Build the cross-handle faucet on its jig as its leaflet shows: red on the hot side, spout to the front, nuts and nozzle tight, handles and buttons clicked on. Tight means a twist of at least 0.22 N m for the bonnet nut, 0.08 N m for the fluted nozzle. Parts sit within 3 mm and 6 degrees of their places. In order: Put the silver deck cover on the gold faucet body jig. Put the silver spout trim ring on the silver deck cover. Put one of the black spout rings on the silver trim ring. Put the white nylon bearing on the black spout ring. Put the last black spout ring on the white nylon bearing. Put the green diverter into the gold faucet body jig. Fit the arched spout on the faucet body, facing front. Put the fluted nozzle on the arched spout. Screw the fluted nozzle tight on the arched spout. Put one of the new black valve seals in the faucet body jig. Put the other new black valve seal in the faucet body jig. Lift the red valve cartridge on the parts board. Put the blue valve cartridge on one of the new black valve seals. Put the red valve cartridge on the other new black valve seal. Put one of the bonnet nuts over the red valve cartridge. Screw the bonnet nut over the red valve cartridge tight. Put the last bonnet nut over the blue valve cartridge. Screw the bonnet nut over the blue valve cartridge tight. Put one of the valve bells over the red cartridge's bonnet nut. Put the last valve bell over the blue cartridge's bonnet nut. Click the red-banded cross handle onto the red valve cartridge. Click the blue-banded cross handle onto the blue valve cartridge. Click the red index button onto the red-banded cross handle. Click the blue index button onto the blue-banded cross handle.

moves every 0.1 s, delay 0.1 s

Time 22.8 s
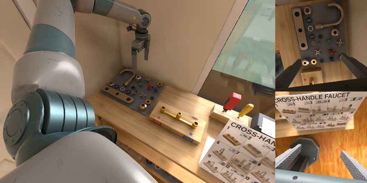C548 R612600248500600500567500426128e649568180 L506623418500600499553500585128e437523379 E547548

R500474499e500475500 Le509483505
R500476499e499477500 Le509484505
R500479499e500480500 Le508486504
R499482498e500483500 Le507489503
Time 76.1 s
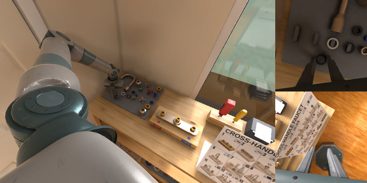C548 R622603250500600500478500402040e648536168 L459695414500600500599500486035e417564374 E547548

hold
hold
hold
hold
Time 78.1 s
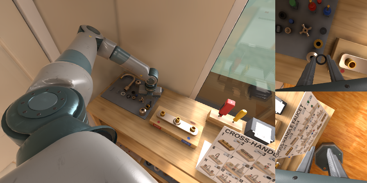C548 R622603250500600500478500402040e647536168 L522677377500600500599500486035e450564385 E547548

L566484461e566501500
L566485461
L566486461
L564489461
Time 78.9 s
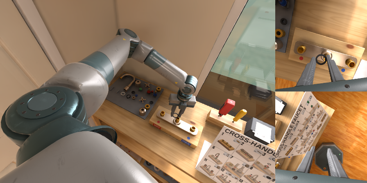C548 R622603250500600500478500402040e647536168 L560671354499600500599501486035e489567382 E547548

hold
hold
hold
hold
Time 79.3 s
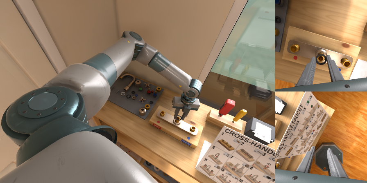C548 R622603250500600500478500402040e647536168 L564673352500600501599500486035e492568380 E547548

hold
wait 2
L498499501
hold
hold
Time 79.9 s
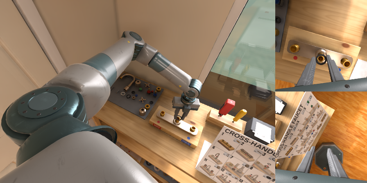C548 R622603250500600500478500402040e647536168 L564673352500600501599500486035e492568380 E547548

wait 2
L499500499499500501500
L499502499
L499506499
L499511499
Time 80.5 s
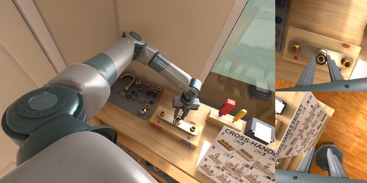C548 R622603250500600500478500402040e647536168 L564673352500600500599500486035e492568380 E547548

L499516499
L498520499
L498521499
L498519500
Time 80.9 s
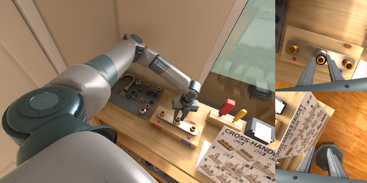C548 R622603250500600500478500402040e647536168 L564677352499600500599501486035e493571380 E547548

L499514500
L499509500
hold
hold
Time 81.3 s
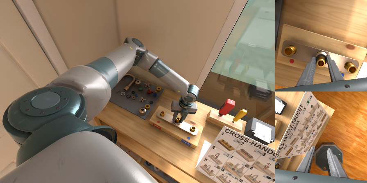C548 R622603250500600500478500402040e647536168 L564683352499600500599501486035e494574379 E547548

hold
hold
L499501500500500500514
L499501500500500500510
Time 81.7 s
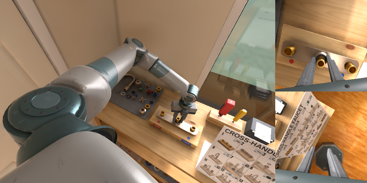C548 R622603250500600500478501402040e647536169 L564683352500600500599500486035e494574379 E547548

hold
hold
hold
hold
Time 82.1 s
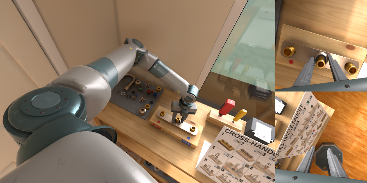C548 R622603250500600500478500402040e647536168 L564683352500600500599500486045e494575378 E547548

hold
L499491500
L499482500e500487503
L499472500
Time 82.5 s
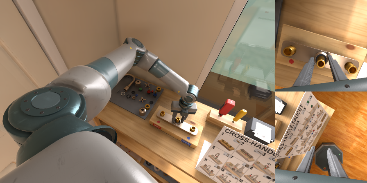C548 R622603250500600500478501402040e647536168 L564683352500600500599500486045e494574379 E547548

L497467501
L488469507
L476474516500499500500
L461486528500498500500
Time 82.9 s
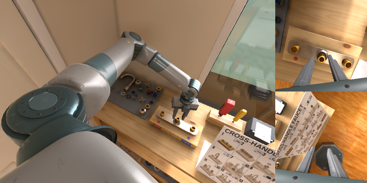C548 R622603250500600500478500402040e647536168 L562673353500600500599500486045e492568381 E547548

L450495536500497500500
L443504542500497500500
L440508543500497500500e442495507
L439510544500497500500
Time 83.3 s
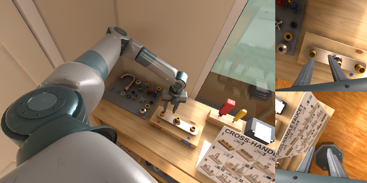C548 R622603250500600500478501402040e647536168 L548671364500600500599500489045e477565384 E547548

L440510544500497500505
L440510544500497501500
L440511544500497501496
L440511544500497501500
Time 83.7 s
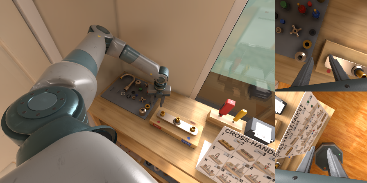C548 R622603250500600500478501402040e647536168 L530675378500600500600500492048e458564385 E547548

L440511544500497500500e455497494
L440510544500496500500e458497493
L440510544e460496492
L439510544501496500500e465499492
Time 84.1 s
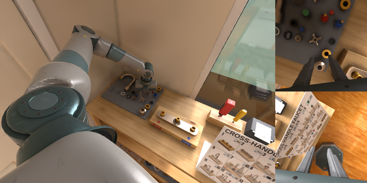C548 R622603250500600500478500402040e647536168 L514678391500600499600500495046e443563383 E547548

L440511544501497500500
L440510544501497500500
L440510544500497500500
L441510544501497500500
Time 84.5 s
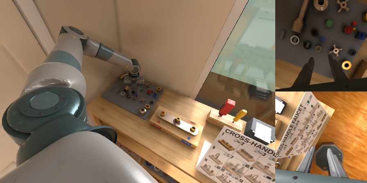C548 R622603250500600500478500402040e648537168 L493682407500600499600500499046e432563381 E547548

L442510543501497500500
L450508537501497500500
L460506529
L475503518
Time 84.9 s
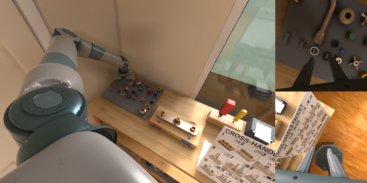C548 R622603250500600500478500402040e648536168 L476686420500600499600500502046e425564378 E547548

L486501509
hold
hold
hold
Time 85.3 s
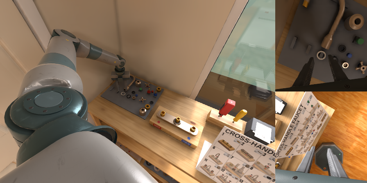C548 R622603250500600500478500402040e648537168 L471686424500600500600500503046e424565378 E547548

hold
hold
L501498498
L501498497
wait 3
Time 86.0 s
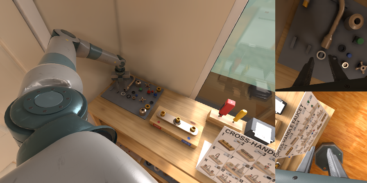C548 R622603250500600500478500402040e648537168 L471686423500600500600500503046e423565378 E547548

L500502499500504500497
L501507500500507500500
L501516500500508500507e514507504
L500523499
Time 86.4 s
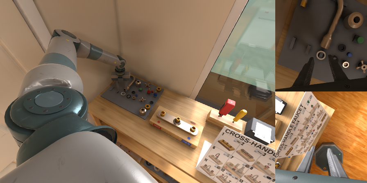C548 R622603250500600500478500402040e648537168 L472688423500600500600500498046e424565378 E547548

L499525499
L500523499
L500517499
L500511499
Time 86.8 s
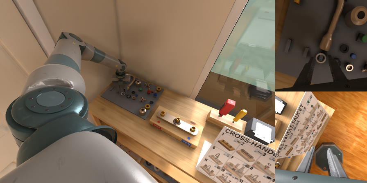C548 R622603250500600500478500402040e648536168 L472695423500600499600500495043e428568379 E547548

L500505499
hold
hold
L500499499501500500496
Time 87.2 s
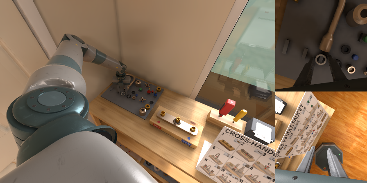C548 R622603250500600500478500402040e648536168 L472698423500600500600500495043e430570379 E547548

hold
hold
hold
hold
L499498499500500500489
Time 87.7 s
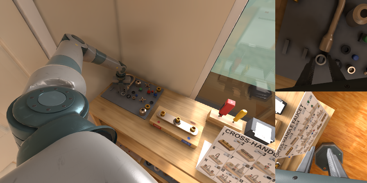C548 R622603250500600500478500402040e648536168 L472698423500600500600500495039e430570379 E547548

hold
hold
L500495499
L500489499500500500492
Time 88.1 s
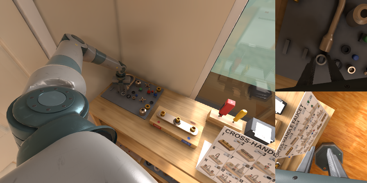C548 R622603250500600500478500402040e648536168 L472698423500600500600500495035e430570379 E547548

L500477498
L500467498
L500471498
L500481498
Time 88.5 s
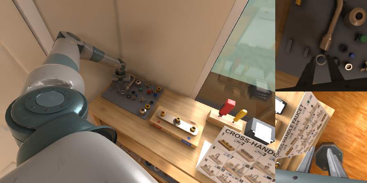C548 R622603250500600500478500402040e648536168 L472691423500600500600500495035e427567378 E547548

hold
hold
hold
hold
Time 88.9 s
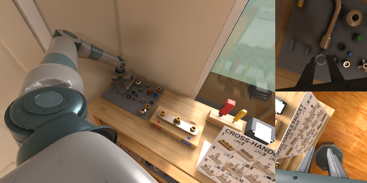C548 R622603250500600500478500402040e648536168 L472688423500600500600500495035e425565378 E547548

L511492491
L523487481
L539484469
L550484461e516494507
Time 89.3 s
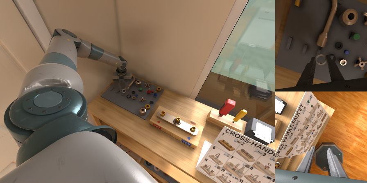C548 R622603250500600500478500402040e648536168 L474687421500600500600500495035e425565378 E547548

L556486456e523496509
L559487455
L559487454
L558488454
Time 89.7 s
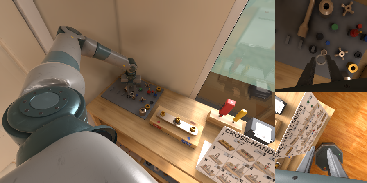C548 R622603250500600500478500402040e648536168 L490683409500600501600500495035e429563380 E547548

L559487454
L559487454e542500510
L559487453
L558488453
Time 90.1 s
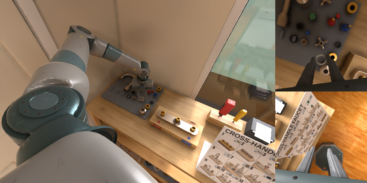C548 R622603250500600500478500402040e648536168 L511679394500600500600500495035e439563383 E547548

L558488453
L558487454
L558487454
L559487454e559502501
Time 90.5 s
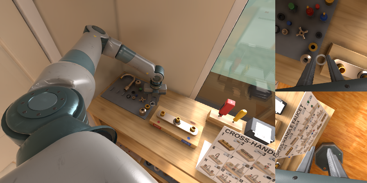C548 R622603250500600500478500402040e647536168 L529675379500600500600500495035e454564385 E547548

L559488454e563503498
L559488454e563500496
L558489454499501500500
L556491456
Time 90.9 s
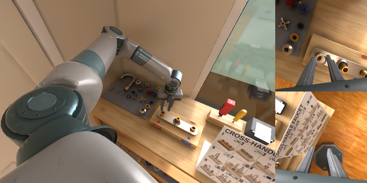C548 R622603250500600500478500402040e647536168 L547672365500600500600500495035e472565385 E547548

L548499462
L537506470500500499500
L522508481
hold
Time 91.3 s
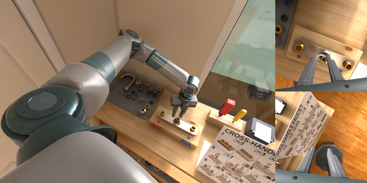C548 R622603250500600500478500402040e647536169 L562671354499600500600501494035e489566382 E547548

L503502497
L500500499
hold
hold
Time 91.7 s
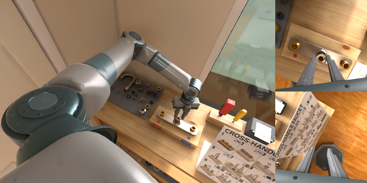C548 R622603250500600500478500402040e647536168 L564673352500600500600500494035e492568380 E547548

hold
hold
L498499500
L498499501
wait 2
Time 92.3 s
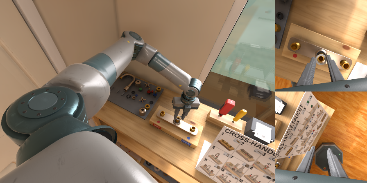C548 R622603250500600500478500402040e647536168 L564673352500600500600500494035e492568381 E547548

hold
L498501499
L498503499501500501500
L498507499
L499510499
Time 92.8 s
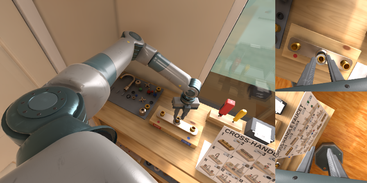C548 R622603250500600500478500402040e647536168 L563673352500600500600500494035e492568381 E547548

L499509499
hold
hold
hold
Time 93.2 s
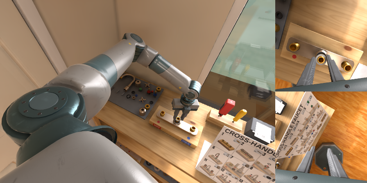C548 R622603250500600500478500402040e647536168 L563676352499600500600501495035e493570380 E547548

hold
L499506500
L499512500
L499517500
L499516500
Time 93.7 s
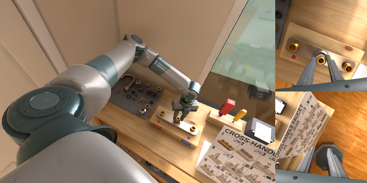C548 R622603250500600500478500402040e647536168 L563678352499600500600501494035e493571380 E547548

L499512500500500499500
L499508499
hold
hold
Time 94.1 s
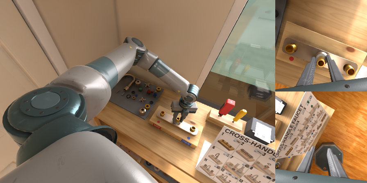C548 R622603250500600500478500402040e647536168 L564682352500600500600500494035e494574379 E547548

hold
hold
L498502500500500501514
L498502500500500500510
L499502500
